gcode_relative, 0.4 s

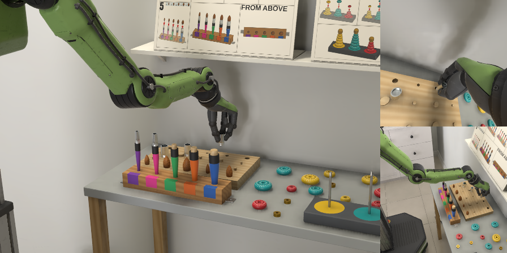R 647 -298 94, 0 0 -100, 94 -34 0, 9, tips 15 33 124, 25 56 126, 6 57 125, -10 40 60. Base. Camera -969 -985 707, 85 42 -31, 43 -90 -3

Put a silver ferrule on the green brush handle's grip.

G91 G1 X-60.5 Y16.8 Z32.6 A0.2 B0.0 C-0.6 S0.0
M100 (thumb) 1.0 6.0 -2.9
M100 (index) -0.4 -1.9 -1.4
M100 (middle) -0.3 -2.1 -1.1
M100 (ring) 0.0 0.5 -1.3
